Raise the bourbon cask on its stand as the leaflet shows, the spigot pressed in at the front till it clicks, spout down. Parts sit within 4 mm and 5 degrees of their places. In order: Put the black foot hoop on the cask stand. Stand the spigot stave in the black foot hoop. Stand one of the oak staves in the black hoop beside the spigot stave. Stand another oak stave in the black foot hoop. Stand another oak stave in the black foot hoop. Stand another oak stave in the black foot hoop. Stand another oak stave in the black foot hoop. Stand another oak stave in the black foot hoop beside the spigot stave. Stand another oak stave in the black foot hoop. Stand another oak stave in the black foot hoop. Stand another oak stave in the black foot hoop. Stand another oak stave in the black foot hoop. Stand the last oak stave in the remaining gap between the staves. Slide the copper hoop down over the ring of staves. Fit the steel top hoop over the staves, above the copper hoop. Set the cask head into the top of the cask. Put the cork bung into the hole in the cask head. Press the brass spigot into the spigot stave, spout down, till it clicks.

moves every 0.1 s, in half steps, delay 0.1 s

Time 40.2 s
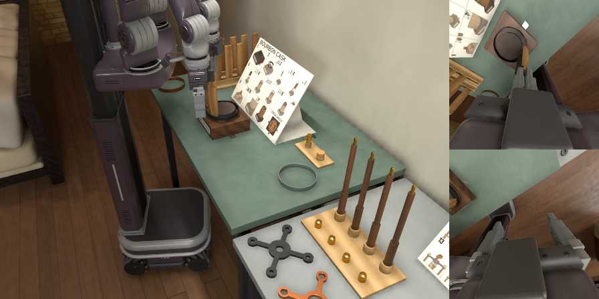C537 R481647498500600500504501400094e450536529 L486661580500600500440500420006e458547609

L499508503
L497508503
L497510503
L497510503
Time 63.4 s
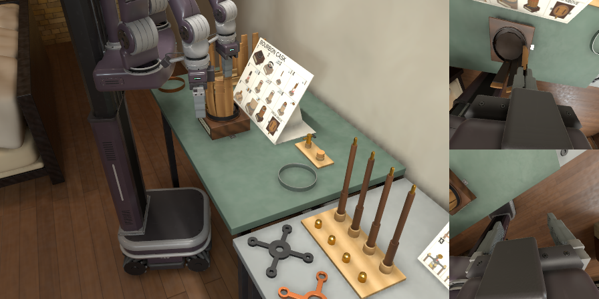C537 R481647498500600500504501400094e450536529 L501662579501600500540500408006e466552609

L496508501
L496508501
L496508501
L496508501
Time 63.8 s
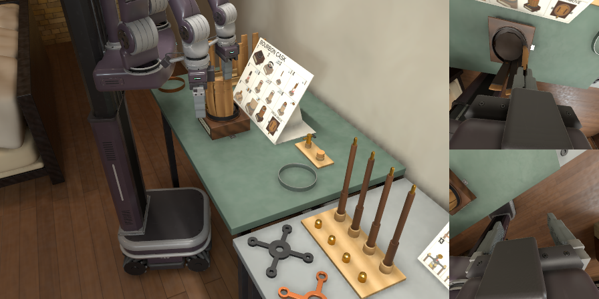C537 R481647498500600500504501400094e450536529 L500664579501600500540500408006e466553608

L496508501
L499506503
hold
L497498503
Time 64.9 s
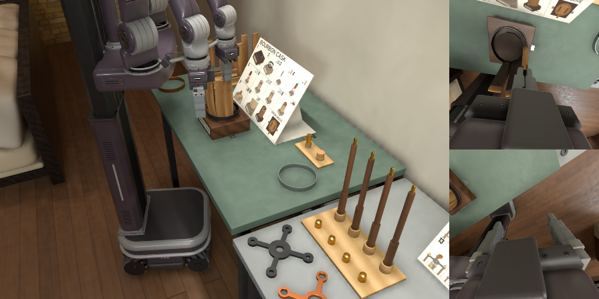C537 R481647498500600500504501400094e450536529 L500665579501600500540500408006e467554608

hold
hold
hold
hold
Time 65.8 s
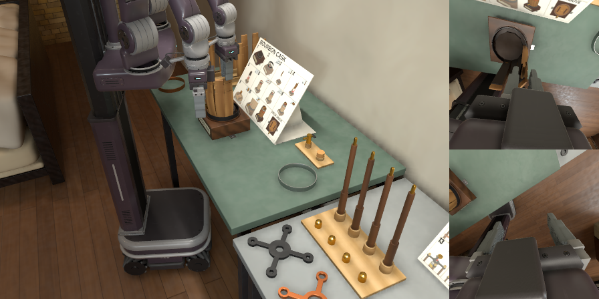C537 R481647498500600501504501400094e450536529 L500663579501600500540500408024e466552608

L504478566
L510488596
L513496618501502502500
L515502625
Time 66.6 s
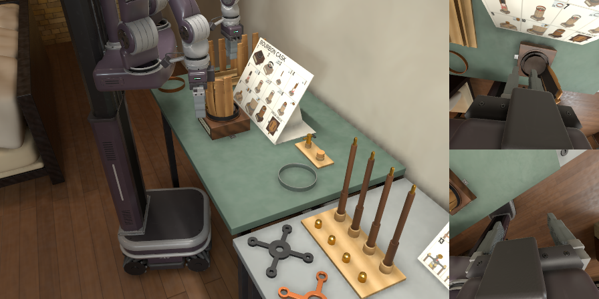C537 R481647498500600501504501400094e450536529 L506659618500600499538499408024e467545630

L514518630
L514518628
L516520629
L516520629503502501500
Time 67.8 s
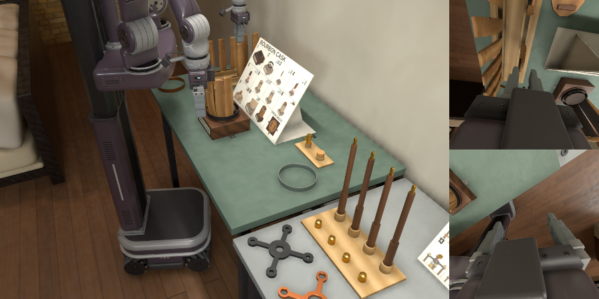C537 R481647498500600500504500400094e450536529 L515671690500600499535499406024e477559670

hold
hold
hold
hold
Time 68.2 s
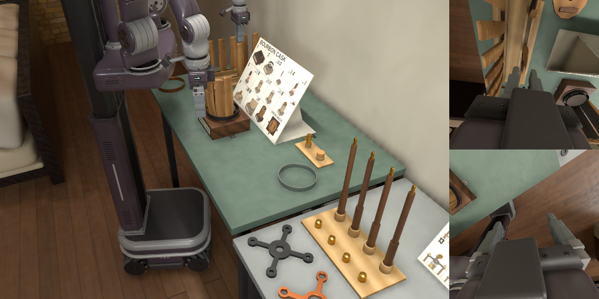C537 R481647498500600500504500400094e450536529 L515671691500600500535500406024e478559671

hold
hold
L499498498
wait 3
L497510499
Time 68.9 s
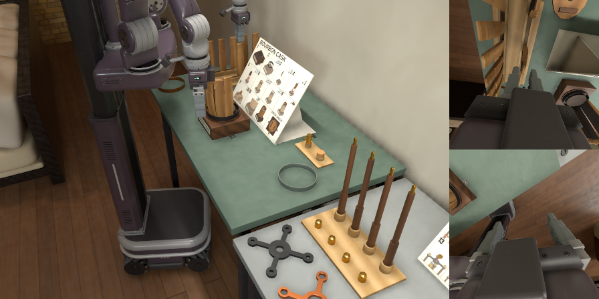C537 R481647498500600500504500400094e450536529 L515671691500600500535500406024e478559671

L499522498500498500500
L499528498
L497524499
L497514499
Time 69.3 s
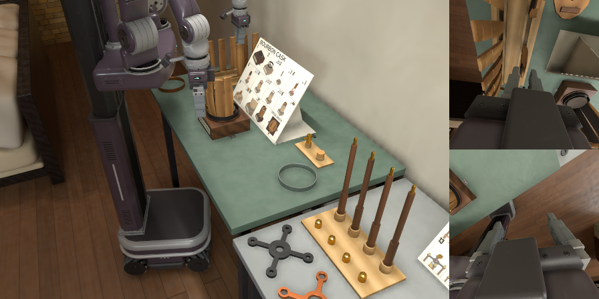C537 R481647498500600500504500400094e450536529 L516675691500600500536500407024e480562671

hold
hold
L498498501500500500476
hold
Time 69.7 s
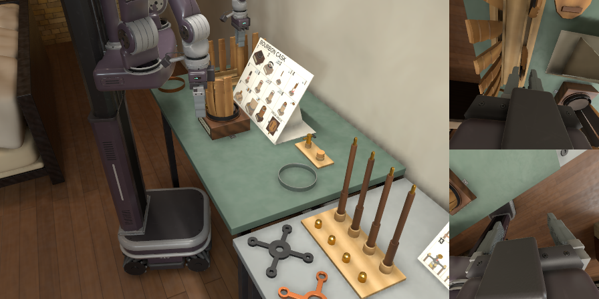C537 R481647498500600500504500400094e450536529 L515677691500600500536500407024e480563672

hold
hold
hold
hold
L497482499
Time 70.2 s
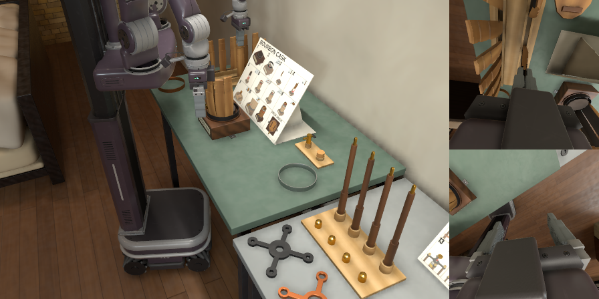C537 R481647498500600500504500400094e450536529 L516677691500600500536500407006e480563672

L497462499
L494448494
L489442487500498500500
L481444473500494500500
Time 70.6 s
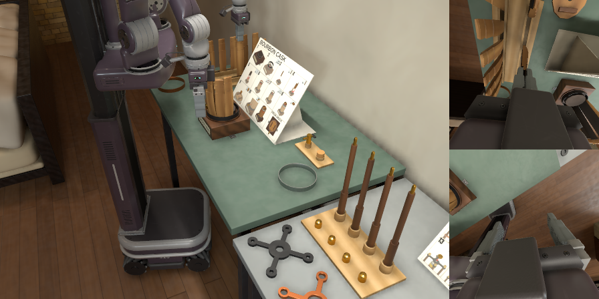C537 R481647498500600500504500400094e450536529 L515670690500600500536500407006e478559670

L469450457500492500500
L453456433500488500500
L442460410500484500500
L437466394498482501500
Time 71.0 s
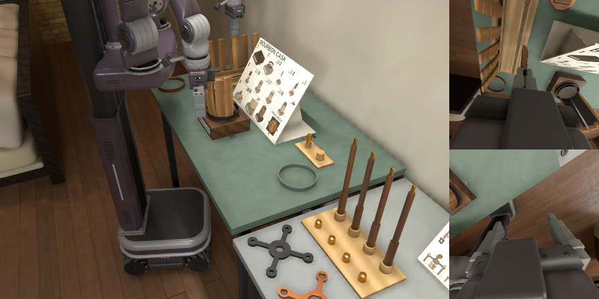C537 R481647498500600500504500400094e450536529 L508660679501600501543501410006e469549662

L437474384499480503500
L452482377499480503500
L468490374498480501500
L490494371496480501500
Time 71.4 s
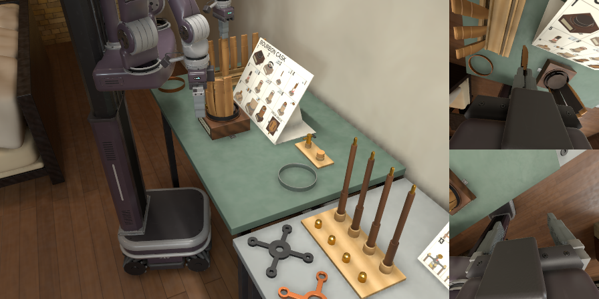C537 R480647498500600500504500400094e450536529 L497655654500600502555502417006e459540649

L507496370496480501500
L519500368496482501500
L526500370497482499500
L530500371497482499500
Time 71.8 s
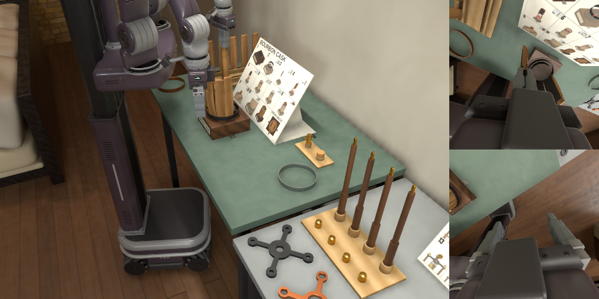C537 R481647498500600500504500400094e450536529 L499654626499600502566502425006e459540636

L532500370496482499500
L533502374496482499500
L530504383497484499500
L524506404497488499500
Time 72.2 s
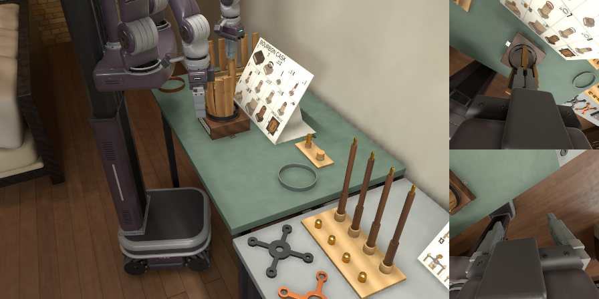C537 R481647498500600500504500400094e450536529 L506655599499600501576501435006e464545623

L517508429497490499500
L511508450
L507506464497496499500
L504504480
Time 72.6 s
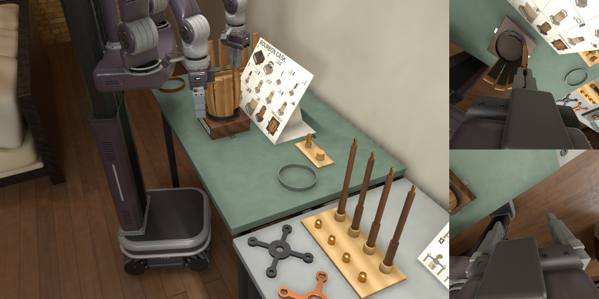C537 R481647498500600500504500400094e450536529 L509656585499600501579501439006e468550614

hold
L498498501
hold
hold
hold
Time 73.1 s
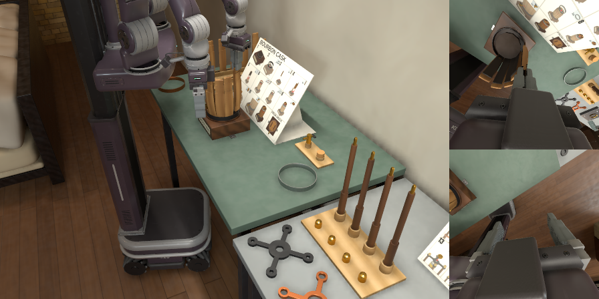C537 R481647498500600501504501400094e450536529 L509657583500600500580500440006e469552613

hold
L499498503
L499498504
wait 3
L494498502500498500500
L490500503
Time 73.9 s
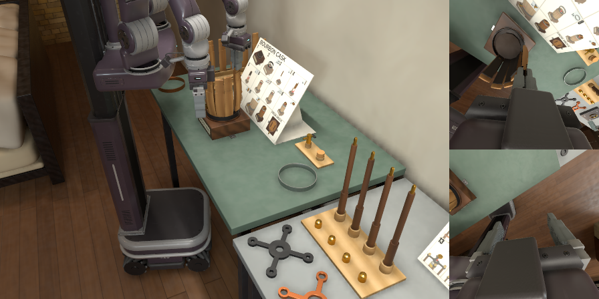C537 R481647498500600500504501400094e450536529 L510657583500600500580500440006e469552613

L489504504
L489504504
L489504504
L489504504
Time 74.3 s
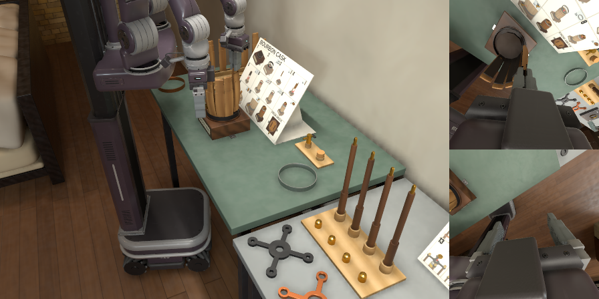C537 R481647498500600500504501400094e450536529 L508658584500600500580500440006e468551613

L492506502
L494508502
L496510501
L499510503
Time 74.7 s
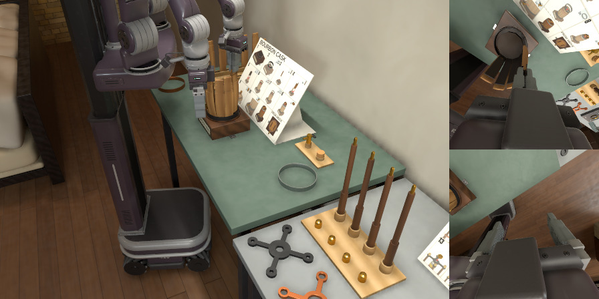C537 R481647498500600500504501400094e450536529 L507659584500600500580500440006e468552612

L499510503
L497512503
L496510501
L496508501
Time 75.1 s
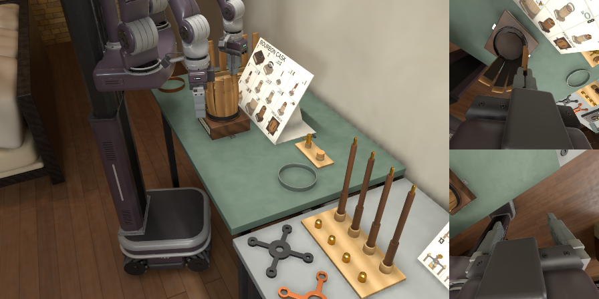C537 R481647498500600501504501400094e450536529 L507662584500600500580500440006e469553612

L498508501
L498510501
L498510501
L496510501
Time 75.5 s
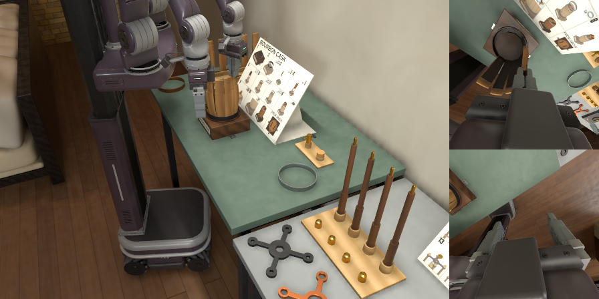C537 R481647498500600500504500400094e450536529 L507664583500600500580500440006e470554611

L496506501
hold
hold
L499498503500500500510
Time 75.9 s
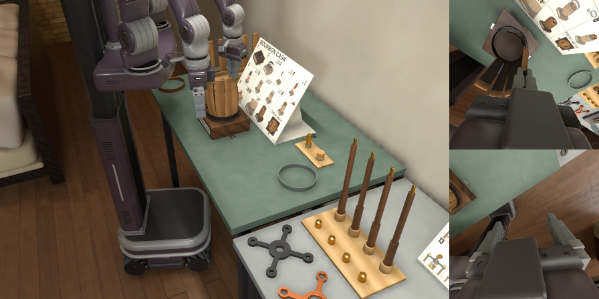C537 R481647498500600500504501400094e450536529 L506666583500600500580500440006e470555610

hold
L499498503500500500508
L495498504
L490498507
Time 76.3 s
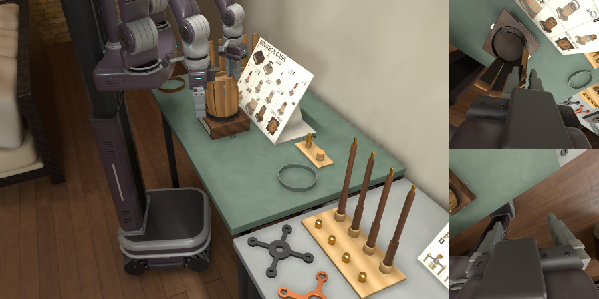C537 R481647498500600500504501400094e450536529 L506666583500600500580500440024e471555610

hold
hold
hold
L499484503
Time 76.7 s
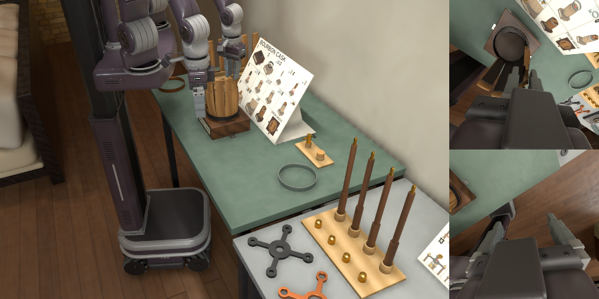C537 R481647498500600500504501400094e450536529 L505666584500600500580500440024e470555610

L497470505
L492466515
L486470530500504500500
L477476560498510501500
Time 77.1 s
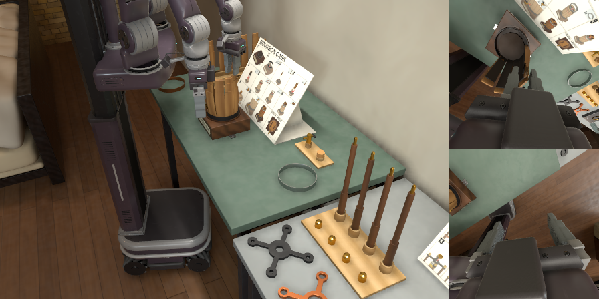C537 R481647498500600501504501400094e450536529 L505661586500600500580500440024e467550614

L467484588498514501500
L459492608500514500500
L454500618502516499500
L453504622503518501500
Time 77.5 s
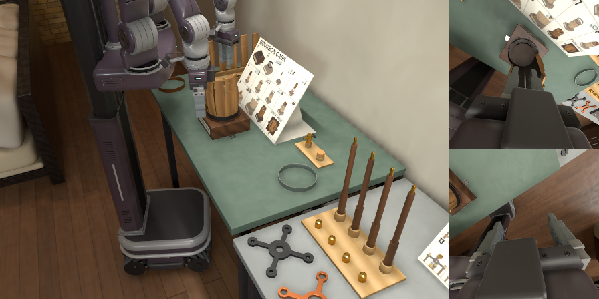C537 R481647498500600501504501400094e450536529 L499658602500600499575499434024e462545623

L457506621503518501500
L468510615502516499500
L481512611502516499500
L493514616503516501500
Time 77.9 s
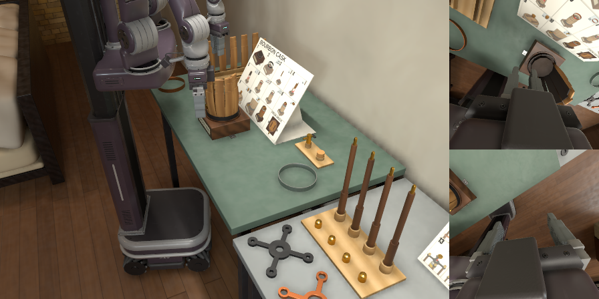C537 R480647498500600501504501400094e450536529 L491659627501600499566499425024e458541635

L497516623503516501500
L490516625503516501500
L479516624502516499500
L465518620504516499500
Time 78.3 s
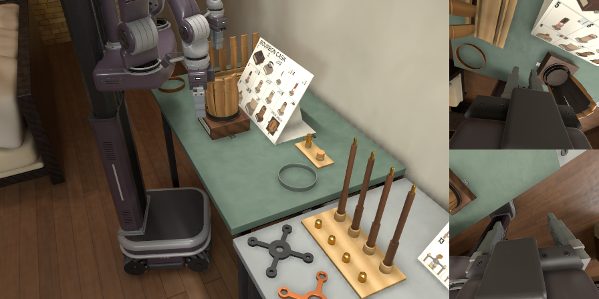C537 R481647498500600501504501400094e450536529 L490663651500600498556499417024e460543648

L454518618504516501500
L441520611503514501500
L433522605503514501500
L428522597504516501500
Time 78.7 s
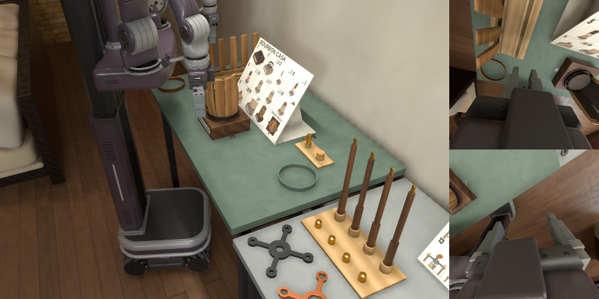C537 R481647498500600501504501400094e450536529 L481667676500600498546498411024e458545663

L430522583504516501500
L446518561503512501500
L466512538503506501500
L483506520
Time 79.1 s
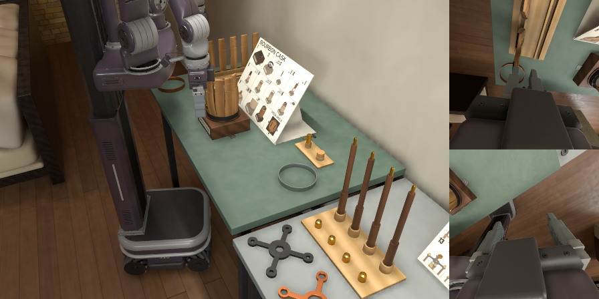C537 R480647498500600501504501400094e450536529 L467671693501600498537498407024e452549676

L494502506503502501500
hold
hold
hold
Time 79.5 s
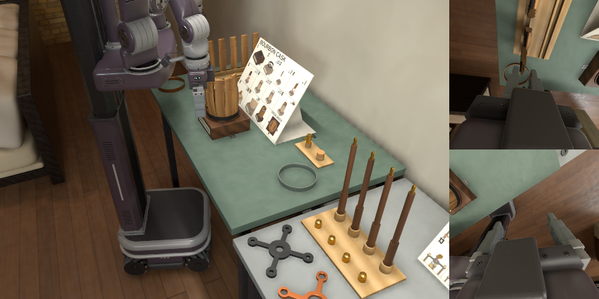C537 R481647498500600500504500400094e450536529 L465672696500600499535499406024e451549677

hold
hold
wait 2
L499498498
hold
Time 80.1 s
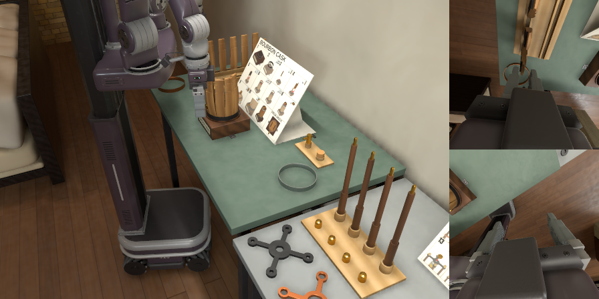C537 R480647498500600500504500400094e450536529 L465672696500600500535500406024e451549677

hold
L500500500
L500506500
L499516503
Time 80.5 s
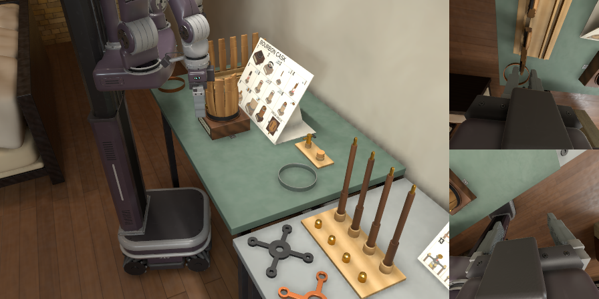C537 R480647498500600500504500400094e450536529 L465672696500600500535500406024e451549677

L499524503
L498526501
L498520501
hold
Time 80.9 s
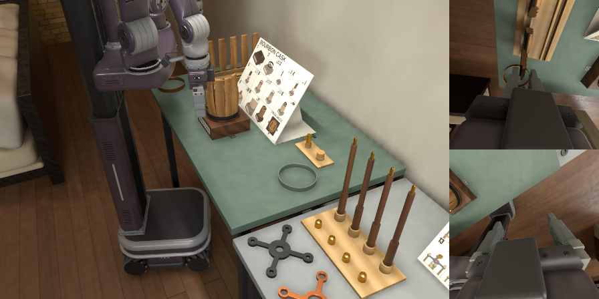C537 R481647498500600500504500400094e450536529 L465677696500600499535499406024e454553680

L499500498
hold
L499498498500500500476
hold
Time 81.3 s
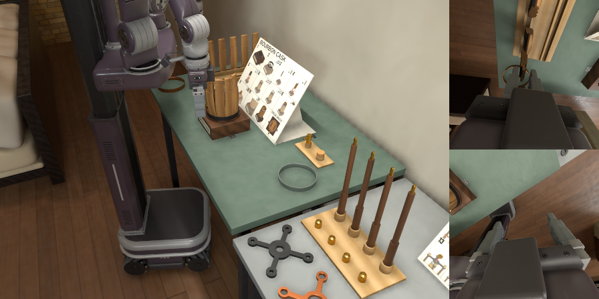C537 R480647498500600500504500400094e450536529 L465678696500600500535500406024e454554681

L498500501
hold
hold
hold
L500482500
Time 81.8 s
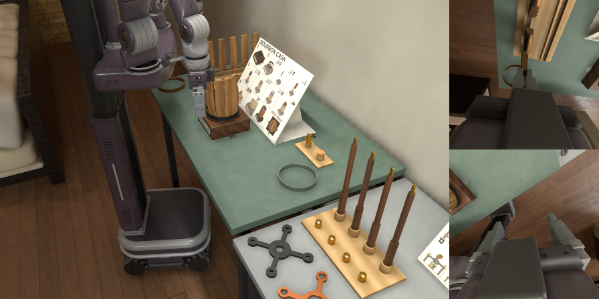C537 R480647498500600500504500400094e450536529 L465678696500600500535500406006e454554681

L499464498
L500450494500498500500
L504446486500496500500
L509448470500492500500
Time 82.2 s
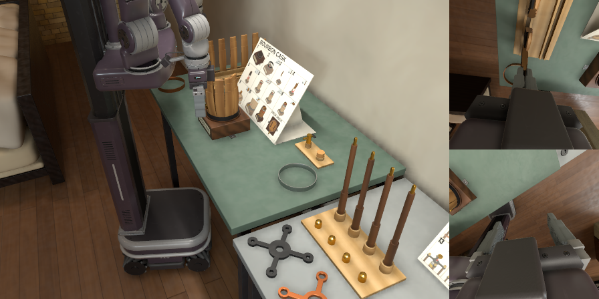C537 R481647498500600500504500400094e450536529 L465672696500600500536500407006e451549677

L514452453500486500500
L525456429500480500500
L537462406500474500500
L544468389498468501500
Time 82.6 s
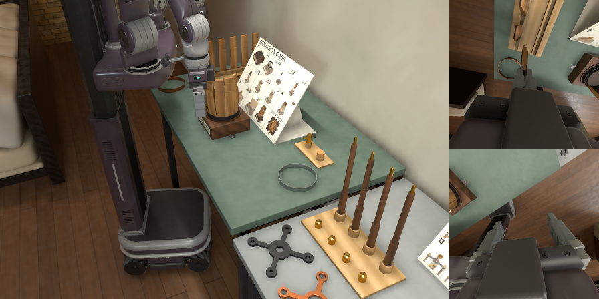C537 R480647498500600500504500400094e450536529 L469661686500600501545501411006e448541664

L551474383497466499500
L553482382497464499500
L554488382495464497500
L557494383495464497500
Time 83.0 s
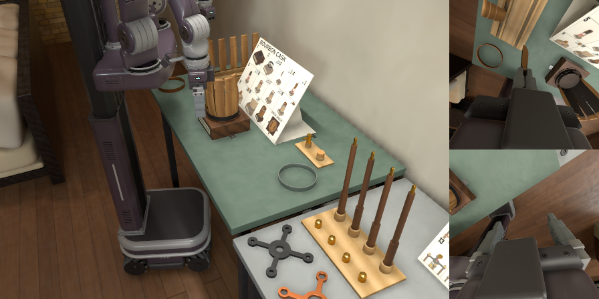C537 R480647498500600500504500400094e450536529 L479656662499600502565502424006e448537650

L558496380497464497500
L558498380497464499500
L558500380496462499500
L558500380495462497500
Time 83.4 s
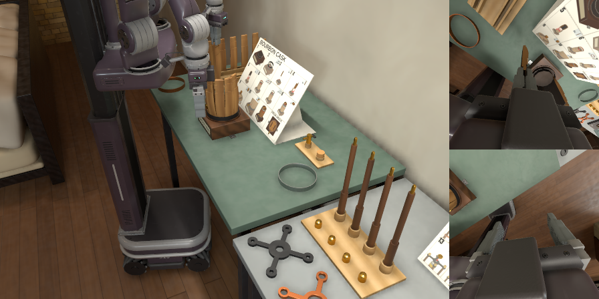C537 R481647498500600500504500400094e450536529 L491655637500600502583502444006e454539640

L558500380497464497500
L557500383497464499500
L554502386497464499500
L547506403497470499500
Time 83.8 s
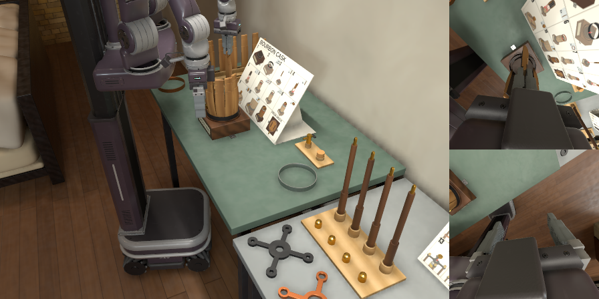C537 R481647498500600500504500400094e450536529 L503655612499600502595501468006e463544628

L537510425497478497500
L527510445497484497500
L518508463497488499500
L508504480
